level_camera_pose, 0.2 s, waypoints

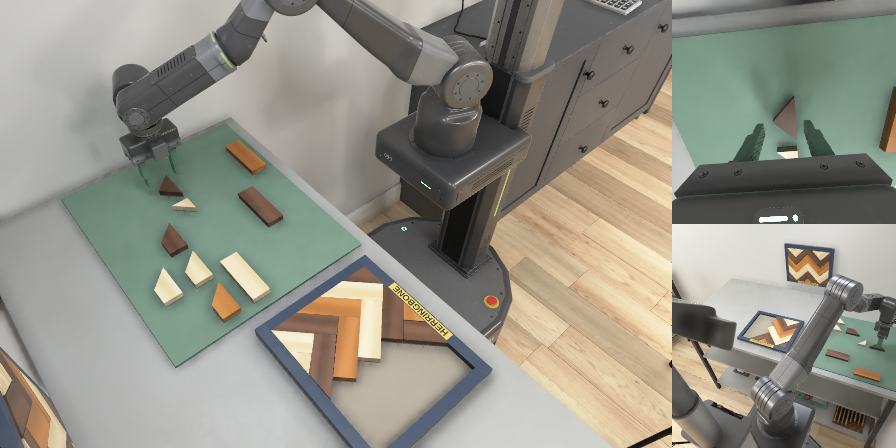R -388 795 862, 0 100 0, 77 0 64, 55. Base. Camera 855, 0 74 67, 100 0 0
R403699465500600500577500564055 B500500500

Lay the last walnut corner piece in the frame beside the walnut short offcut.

R404699465
